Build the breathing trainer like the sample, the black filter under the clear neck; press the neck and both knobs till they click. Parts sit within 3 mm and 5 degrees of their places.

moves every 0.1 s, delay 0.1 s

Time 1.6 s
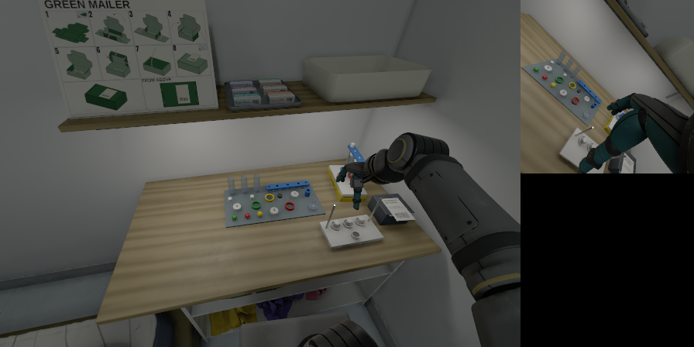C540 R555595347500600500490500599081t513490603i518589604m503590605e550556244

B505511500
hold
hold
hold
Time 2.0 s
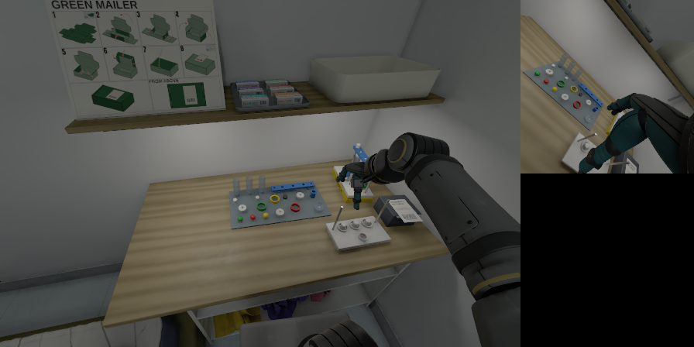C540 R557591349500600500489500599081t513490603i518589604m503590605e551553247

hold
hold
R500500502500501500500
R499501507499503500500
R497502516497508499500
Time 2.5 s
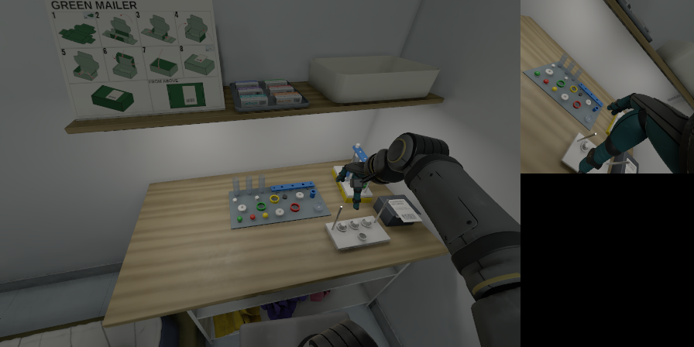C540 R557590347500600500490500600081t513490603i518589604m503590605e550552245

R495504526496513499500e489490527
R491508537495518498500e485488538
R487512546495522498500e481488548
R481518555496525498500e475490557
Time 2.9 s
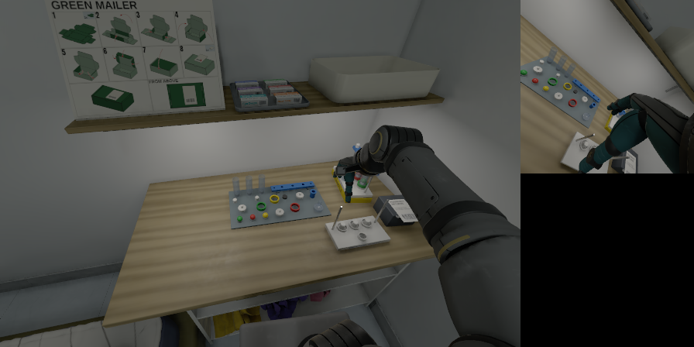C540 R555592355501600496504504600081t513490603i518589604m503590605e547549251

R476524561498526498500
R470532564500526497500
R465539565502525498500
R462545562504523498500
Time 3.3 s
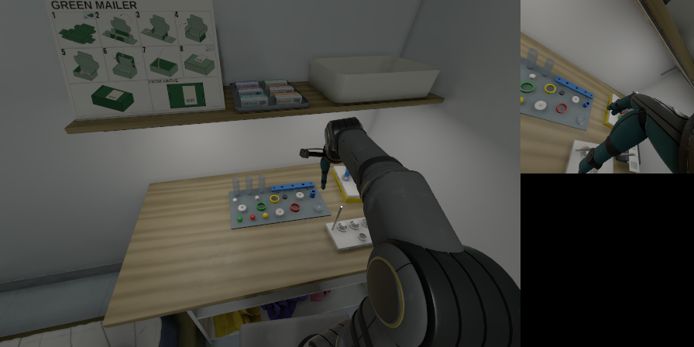C540 R547599373502600492532507594081t513490603i518589604m503590605e538547271

R462548556505521499500
R464549548506518500500
R468545539506515501500e476522542
R474538530505511501500e482519532
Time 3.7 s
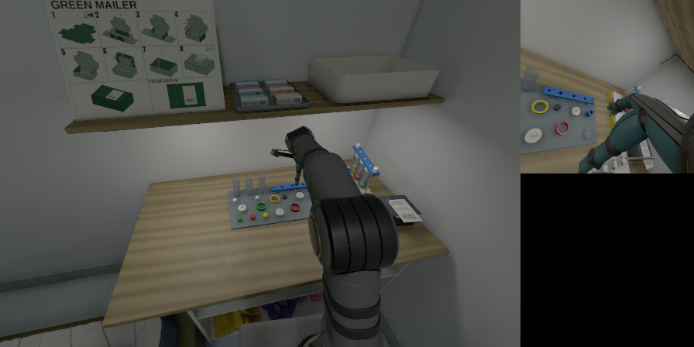C540 R534616392501600497555502584081t513490603i518589604m503590605e525554293

R482528520504507501500
R489517511
hold
hold
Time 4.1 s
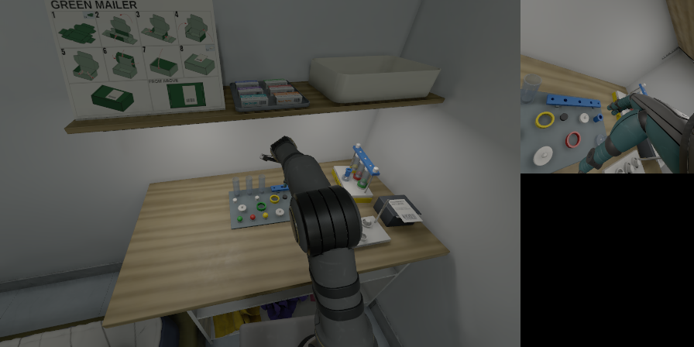C540 R529624400500600500559500580081t513490603i518589604m503590605e523558302

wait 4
R502499500
hold
hold
hold
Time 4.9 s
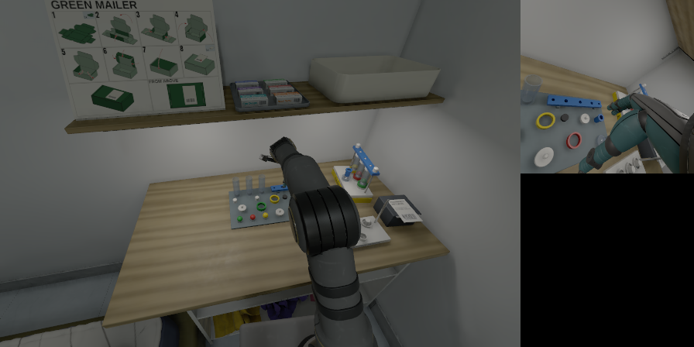C540 R529624400500600500559500580081t513490603i518589604m503590605e523558302

R501501501
R500509507t500506501i500494501m500494500
R500519515t500511501i500489501m500488500
R499533526t500511501i500487501m500488500
R499543534500501500500t500512500i500489500m500488500
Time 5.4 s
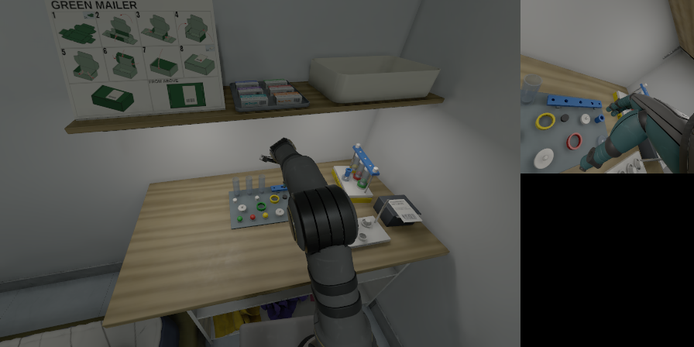C540 R529627400500600500560500580071t513498605i518580606m503581605e521560303

R499553539t500511500i500489500m500488500
R499558539t500512500i500490500m500488500
R499561534t500508500i500493500
R500561526i500498500m500499500
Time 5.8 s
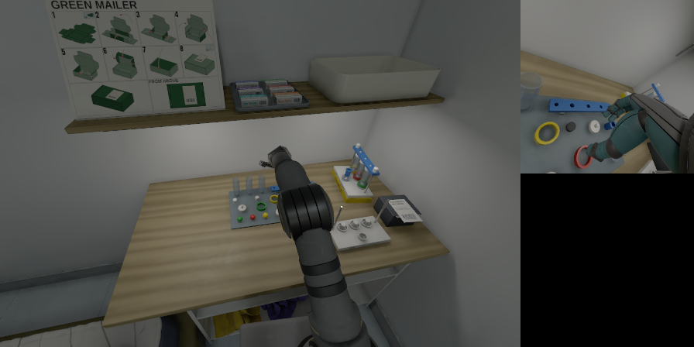C540 R528644415500600499560500580044t513511605i518567606m503567605e519575319

R500553516t500499500i500498500m500498500
R501542509t500503500i500496500m500496500
R501528503t500504500
R500518501
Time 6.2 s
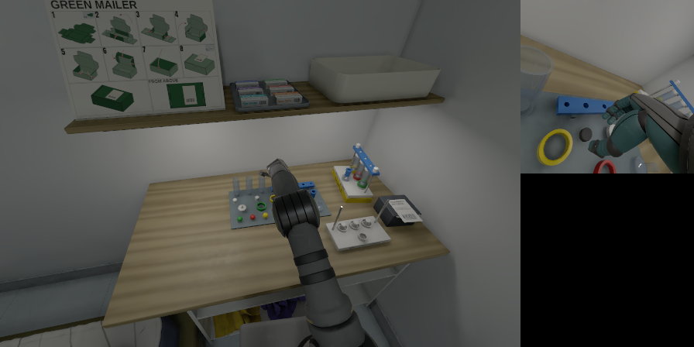C540 R528659417500600499561500580039t513513605i518564606m503564605e518583322

R500511500t500504499i500496499m500498499
R500508500t500501500i500499500m500499500
R501505500
R501503500
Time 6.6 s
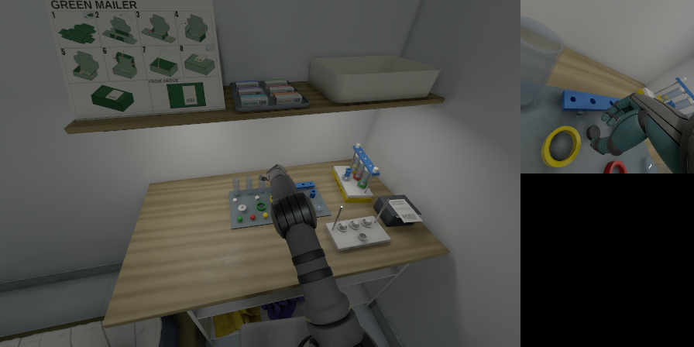C540 R528664417500600500560500580030t513518604i518560605m504561605e518586323

hold
hold
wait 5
R498502500
R496505500
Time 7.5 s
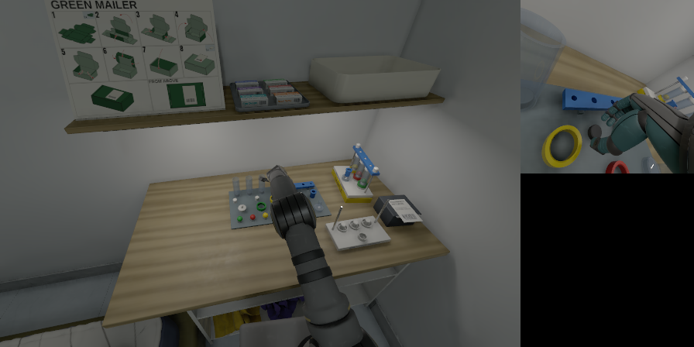C540 R528665417500600500560500580032t513517605i518561606m504561605e518586323

R495506500
R497506499t500503500i500496500m500497500
R500507499t500505500i500494500m500495500
R501508499t500505500i500494500m500495500
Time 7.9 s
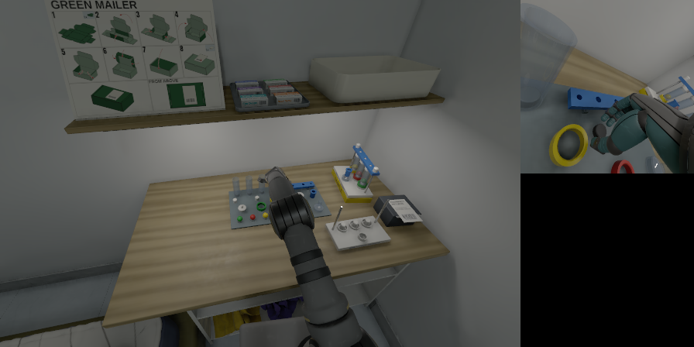C540 R526667420500600500560500580026t513519605i518558606m504558605e517588326

R501507500t500505500i500494500m500495500
Rt500505500i500494500m500495500
Rt500505500i500493500m500495500
Rt500501500i500498500m500499500
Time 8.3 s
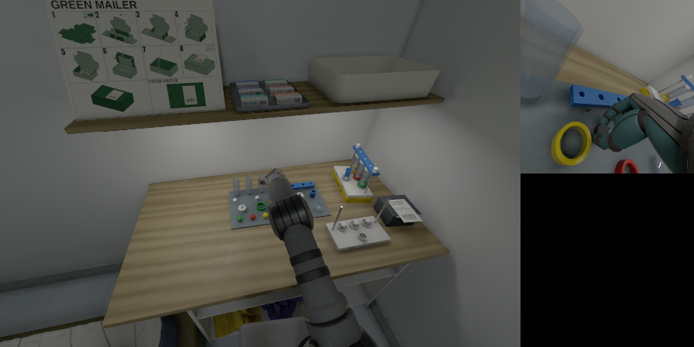C540 R527668417500600500560500580017t513523605i518552606m504554606e517588324

Rt500506498i500496498m500499499
Rt501511497i500493497m500497498
Rt501513496i499492497m500496498
Rt501510497i499493498
R501494500t500508498i499495498m500497499
R501484500
R502468499
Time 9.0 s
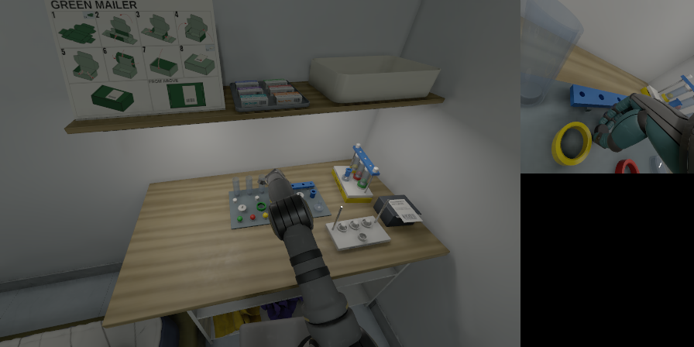C540 R526669420500600500560500580015t513525604i518551605m503553605e517589327

R503452498
R510442492
R520439485
R532445475499499500500
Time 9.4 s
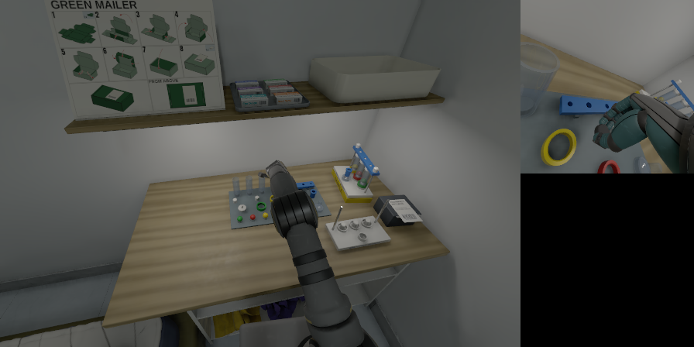C540 R528654419500600500560500580015t513524604i517551605m503553605e519578322

R543456466
R550467460t501509497i500494498
R555475457500499500500t501511497i500493498
R556479456t501512497i500492498m501496499
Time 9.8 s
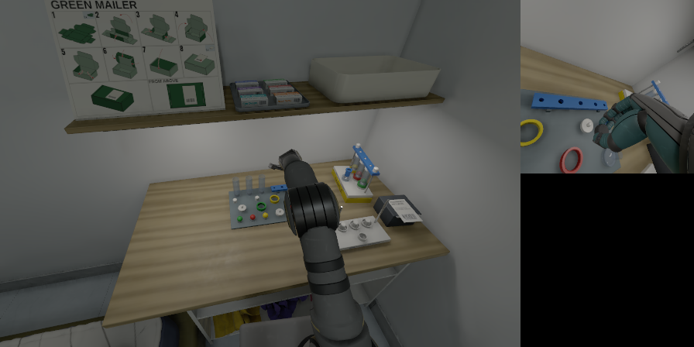C540 R542639406500600500560500580015t513525604i518551605m503553605e525563308

R556481455500499500500
R556482455499499500500m500496498
R557483455499499500500
R557483455
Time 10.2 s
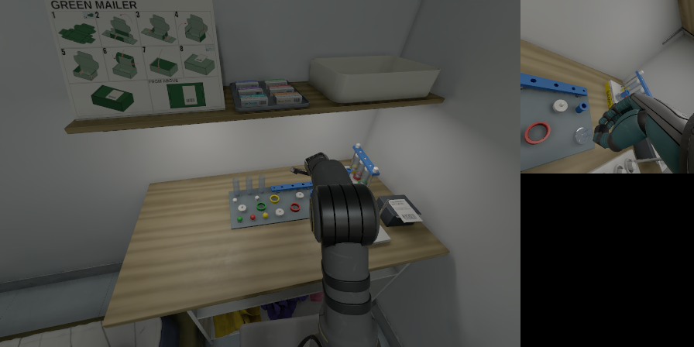C540 R559633392500600500559500581014t513525604i518550606m503553605e533554297

R557483455499499500500
R557482455
R557483456500499500500
R555491457500499500500
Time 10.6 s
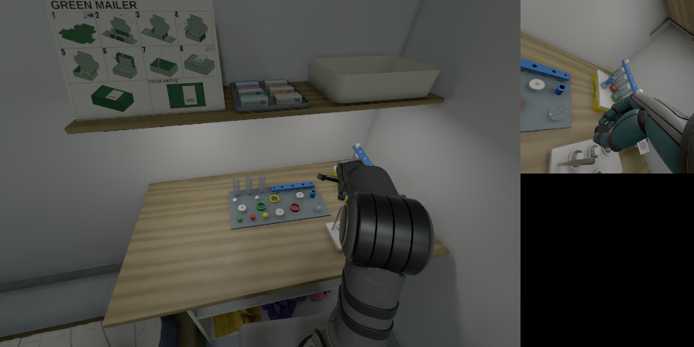C540 R578628377500600500558500582014t513525604i518550605m503553605e539550286

R553505458
R545526464499499500500
R532546475
R519560486
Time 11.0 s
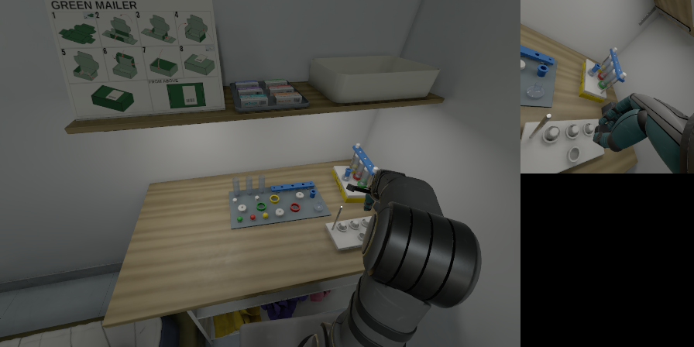C540 R592629366500600500557500582014t513525604i518550605m503553605e542549282

R509566494t501509497i499494498
R503561497t501508498i499495498m501497499
R501550499
R500535500
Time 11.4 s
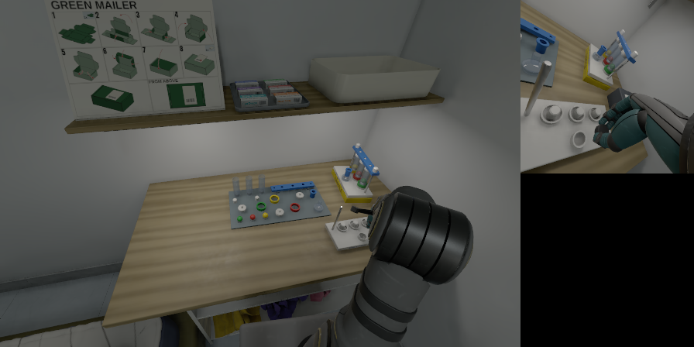C540 R597648362500600499556501583015t513525604i518550605m503553605e548552290

R500523500
R499515500
R499510500
R500507501
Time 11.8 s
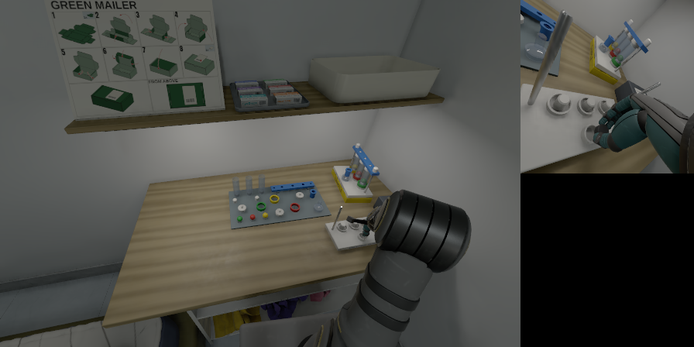C540 R597658362500600499557500582015t513524604i518550605m504553605e553555294

R500504501
hold
R500501500
hold
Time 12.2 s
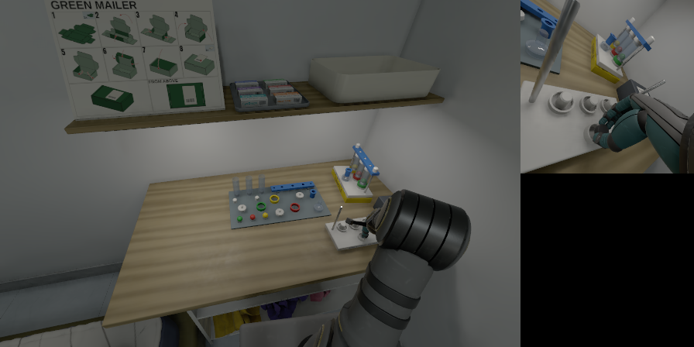C540 R597660362500600500557500582015t513524604i518550605m504553605e554556295

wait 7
R500500501
hold
hold
hold
R500495501
R500490501
R502486501
R503487501
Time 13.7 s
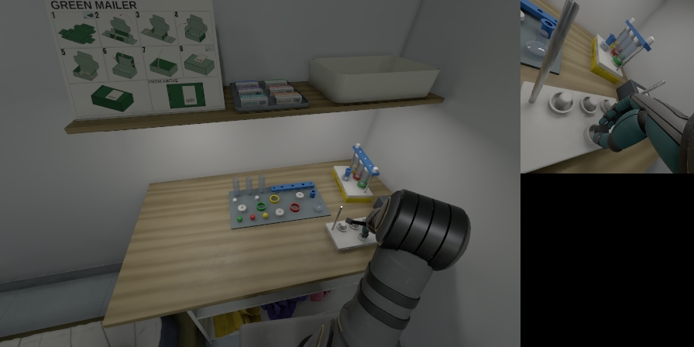C540 R597658362500600500557500582015t513524604i518550605m504553605e553555294

R503494501
R502501501
R501506501
R500507501
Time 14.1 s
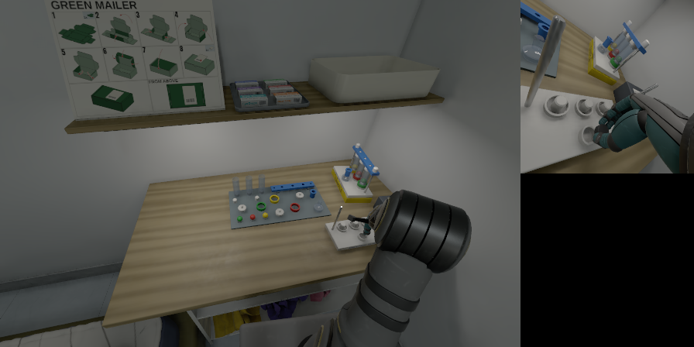C540 R598656363500600500557500582015t513524604i518550605m504553605e553555294

R500505500
R500503500
hold
hold
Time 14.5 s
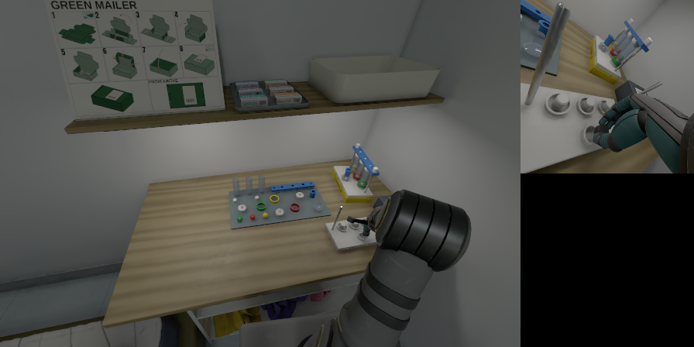C540 R598658362500600499557500582015t513524604i518550605m504553605e554556294

R500501501
hold
hold
hold
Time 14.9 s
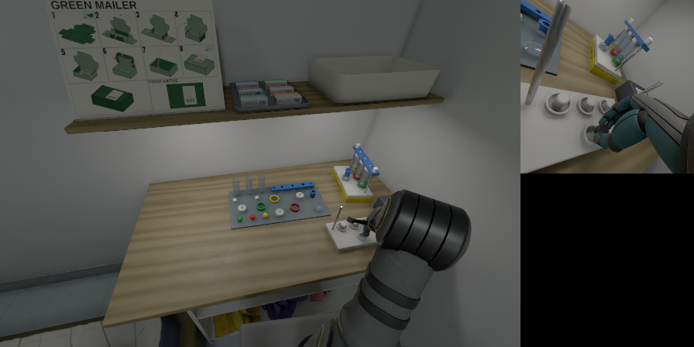C540 R598658363500600500557500582015t513524604i518550605m504553605e554556294

hold
R500494500
R501488500
R501483500
R502484500
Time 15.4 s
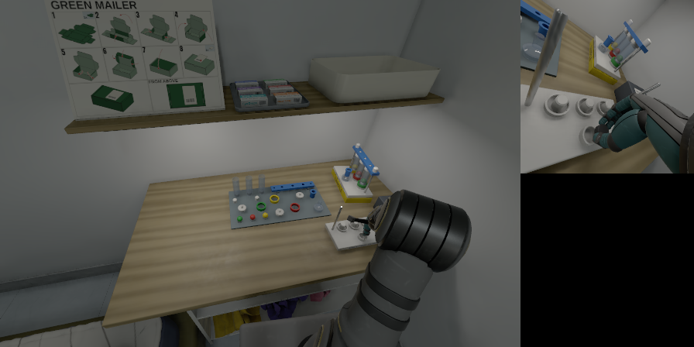C540 R598656363500600500557500582015t513524604i518550605m504553605e552555293

R502492500
R501500500
R501506500
R500507500
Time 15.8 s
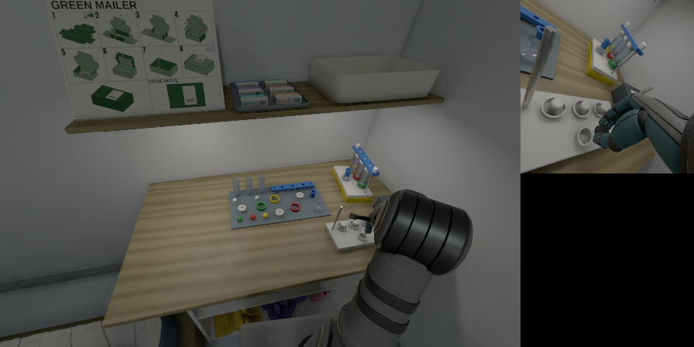C540 R598654363500600500557500582015t513524604i518550605m504553605e552555293

R500505501
R500503501
hold
R500501500
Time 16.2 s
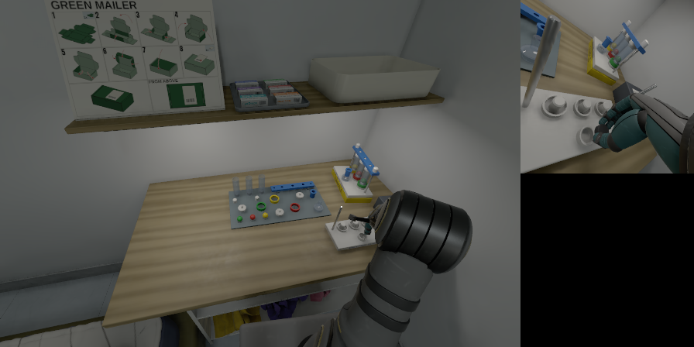C540 R598656363500600499557500582015t513524604i518550605m504553605e553555293

hold
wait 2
Rt502509497i500496498
hold
hold
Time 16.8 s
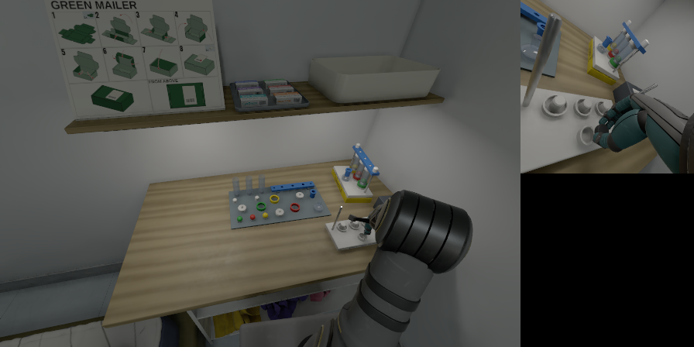C540 R598656363500600500557500582015t513525604i518551605m504553605e553555293

hold
hold
R500492500
R500485501
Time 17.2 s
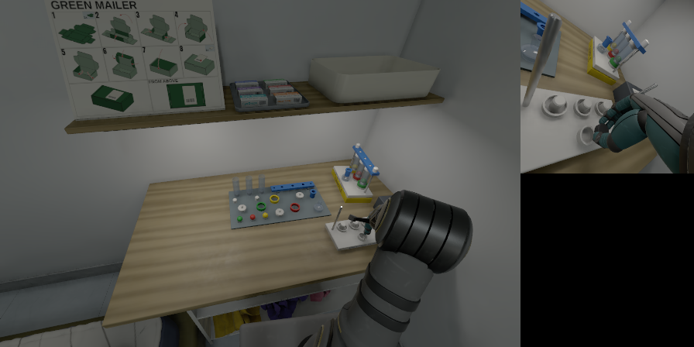C540 R598656363500600500557500582015t514525604i518551605m504553605e553555293

R501480501
R502481501
R503489500
R502498500
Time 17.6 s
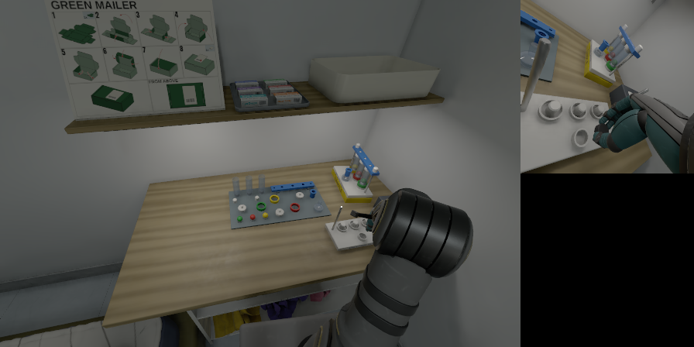C540 R599650363500600500556500583015t514525604i518551605m504553605e551554291

R501504500
R500506501
R500505500t500508498i499495499
R500504500
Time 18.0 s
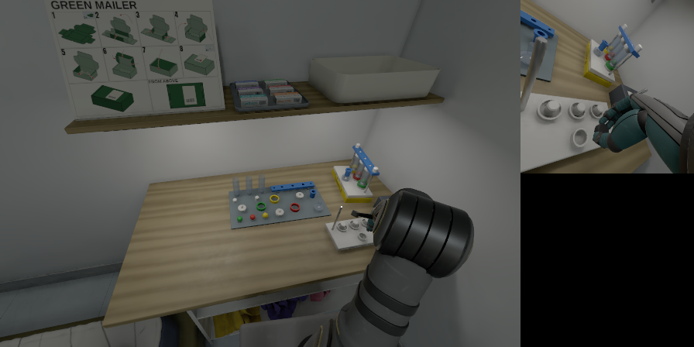C540 R599651363500600500557500582015t514525604i518551605m504553605e551554292

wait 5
R500500501
hold
hold
hold
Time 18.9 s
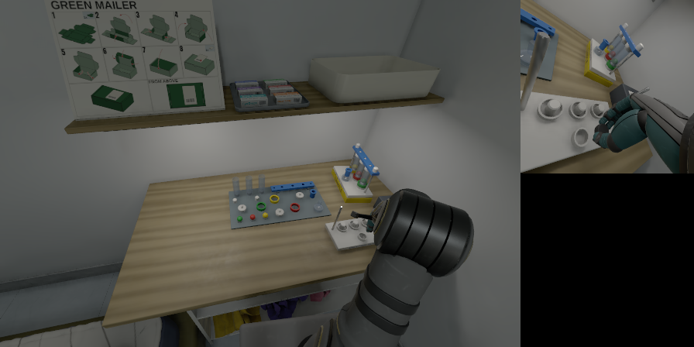C540 R599652363500600500557500582015t514525604i518551605m504553605e551554292

R497505501
R494511502
R493516502
R495517502
R498515501
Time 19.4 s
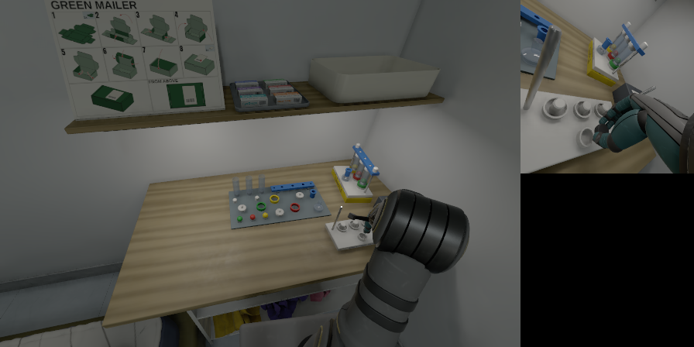C540 R597656363500600499557500582015t514525604i518551605m504553605e552555294

R499513500
R500510500
R500507500t499508499
R500505501
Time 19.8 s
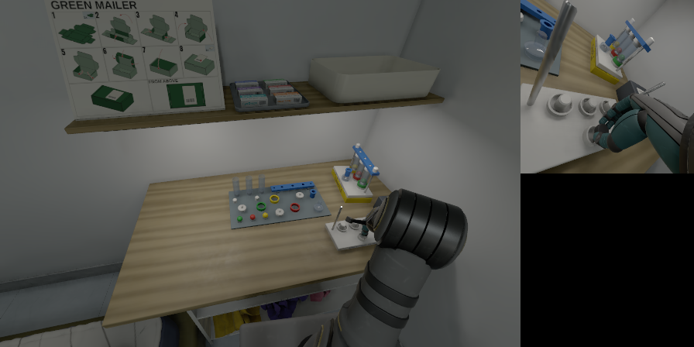C540 R597659363500600499557500582015t513525604i518551605m504553605e554556295

hold
R500502501
hold
hold
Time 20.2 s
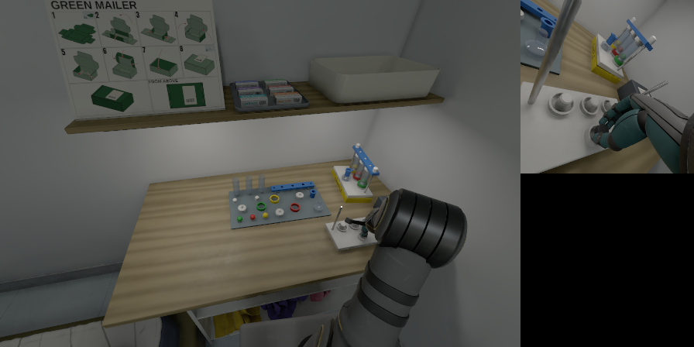C540 R597660363500600500557500582015t512525605i518551605m504553605e554557296

hold
hold
R500500500
Rt501508497
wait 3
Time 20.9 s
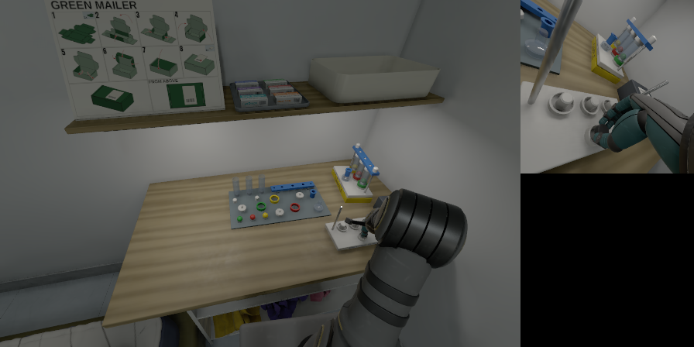C540 R597661363500600500557500582015t512525604i518551605m504553605e554557296

hold
R500502500
R500504500
R500506500
R500506501
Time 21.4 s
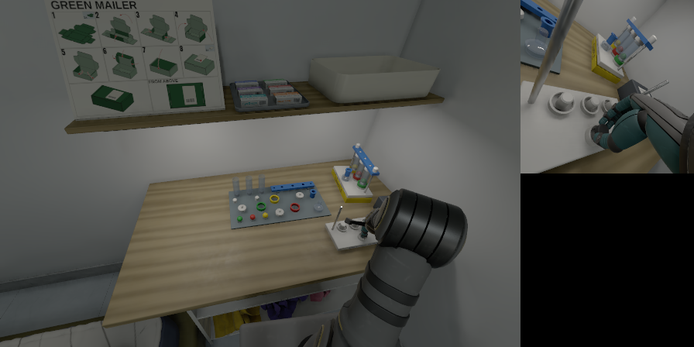C540 R597661363500600500557500582015t512525604i518551605m504553605e555557296

hold
hold
hold
hold
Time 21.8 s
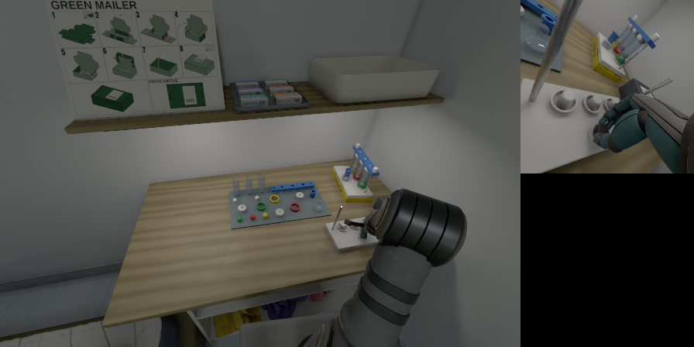C540 R597662363500600499557500582015t512525604i518551605m504553605e555558297

R500501500t501504499i500498499m500498499
Rt500499500i500499500m500499500
Ri500501500m500501500
R500499500t500499500i500502500m500502500
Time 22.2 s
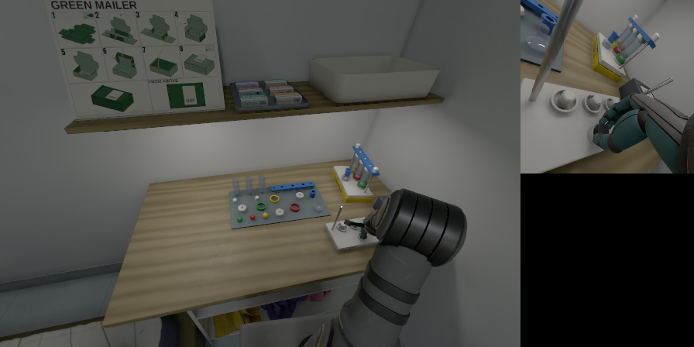C540 R597663363500600500557500582017t513523604i518551605m504554605e555558297

R500491500t500499500i500503500m500503500
R500481501t500501500i499500500m500501500
R500465501500498500500t500495500i500506500m500505500
R499452503500497500500t500489500i500513500m500510500
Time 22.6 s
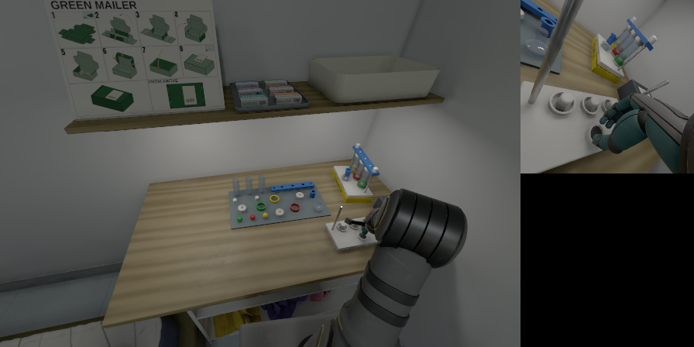C540 R597660363500600499556500583020t513522604i517553605m504556605e554557296

R493442508500495500500t500484500i500518500m500515500
R486439516500493500500t500489500i500513500
R475446528500492500500
R467457538500490500500
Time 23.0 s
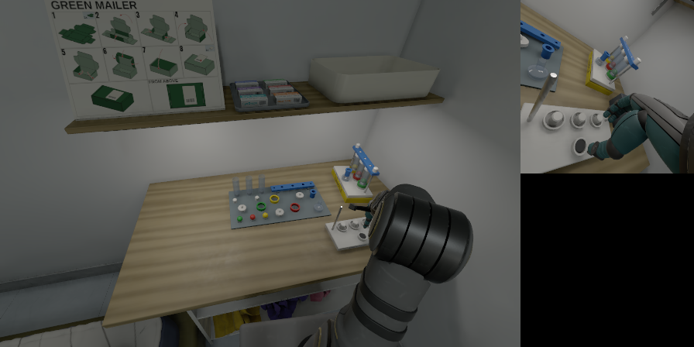C540 R595642366500600500552500586050t512508604i518570605m504570605e548552289

R459471547500490500500
R455481551500489500500
R453489554500489500500
R453495554500489500500
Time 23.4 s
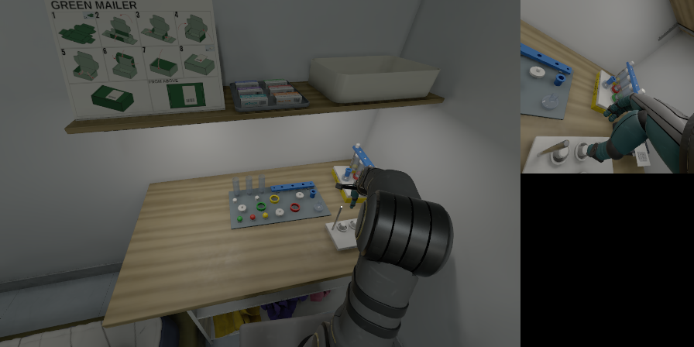C540 R580632383500600500540500592052t512507604i518571605m504572605e543553293

R455507551500489500500
R459522546500490500500
R469539535501491501500
R480549523501492501500
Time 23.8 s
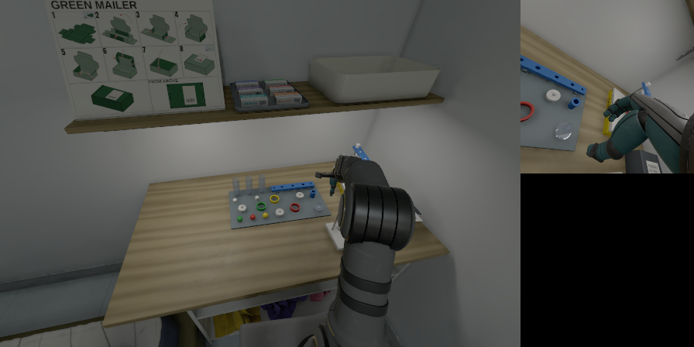C540 R568635396501600499531501595052t512507604i518571605m504572605e541557300

R490548511
R496540504501497500500
R499528501
R500519500
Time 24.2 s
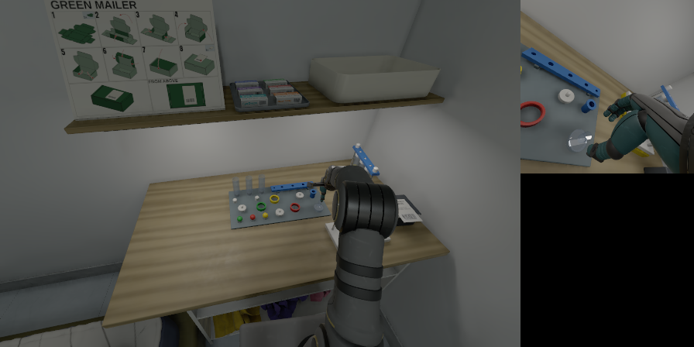C540 R564649400500600500525500597052t512507604i518571605m504572605e543563308

R501511500
R501507500
R500504500
R500503500
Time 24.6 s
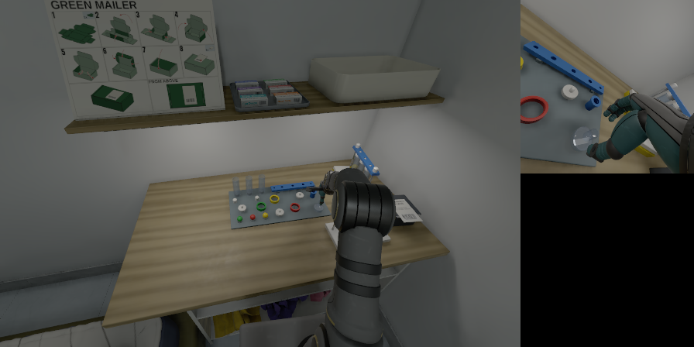C540 R564654401500600500525500597052t512507604i518571605m504572605e543565310

hold
R500501500
hold
hold
R500508499
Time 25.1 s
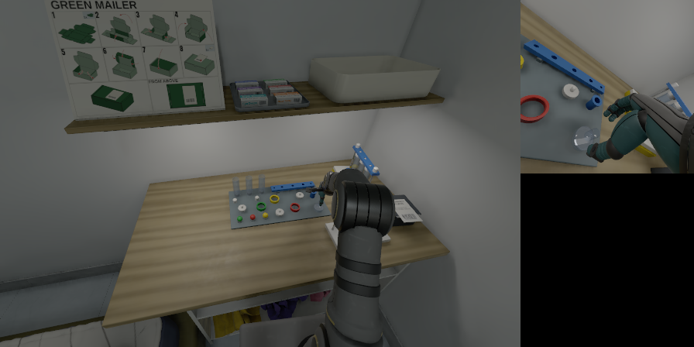C540 R564654401500600500525500597052t512507604i518571605m504572605e543565311

R499515499
R499522499
R499524499
R500525499
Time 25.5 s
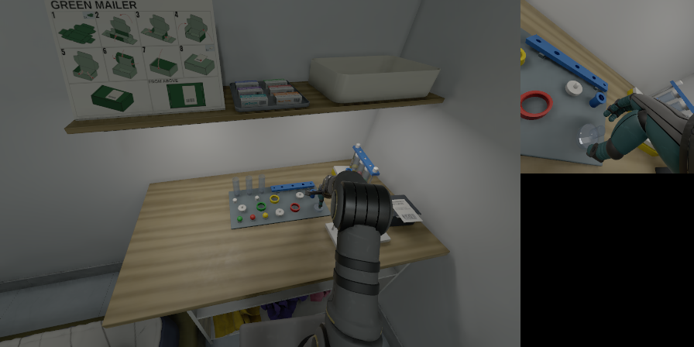C540 R564659400500600500525500597052t512507604i518571605m504572605e544566312

R500525499t500504500i500497500m500497500
R500520500t500506500i500495500m500495500
R500516500m500495500
Rt500505500i500495500m500495500
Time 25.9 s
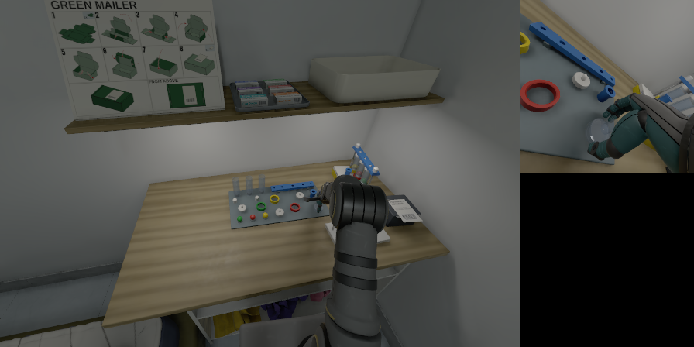C540 R563667400500600500525500597043t512512604i518567605m504567605e545570315

R501505500t500504500i500495500m500495500
Rt500504500i500495500m500495500
Rt500499500i500495500m500495500
Rt501506499i500496499m500499499
